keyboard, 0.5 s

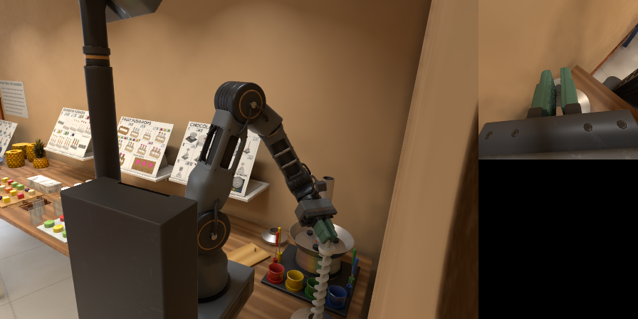R 251 402 680, 29 49 -82, -94 -1 -34, 10. Base. Camera 727, 1 28 96, 100 -4 0

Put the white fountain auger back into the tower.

> d10 r72 w39 q8 x10
